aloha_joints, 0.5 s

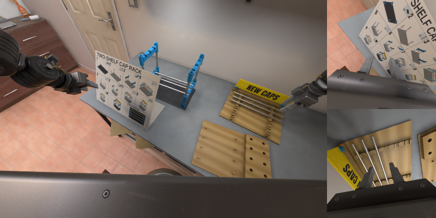R joints 114 65 -131 69 -71 21 40, 505 -631 137, 6 10 -99, -81 59 1, 44. L joints 120 64 -111 135 -69 -18 -9, 515 356 243, 57 -6 -82, 17 -97 19, 44. Torso joints 727. Base. Head 1 54. Camera 142 1 613, 57 1 -82, 2 -100 0
[2.100, 1.117, -1.941, 2.355, -1.204, -0.318, -0.150, 0.40, 1.996, 1.140, -2.278, 1.210, -1.247, 0.365, 0.697, 0.40, 0.727, 0.000, 0.000, 0.000, 0.025, 0.951]

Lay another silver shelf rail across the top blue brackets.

[2.098, 1.117, -1.942, 2.354, -1.202, -0.321, -0.151, 0.40, 1.943, 1.135, -2.236, 1.146, -1.249, 0.373, 0.621, 0.40, 0.728, 0.000, 0.000, 0.000, 0.025, 0.950]
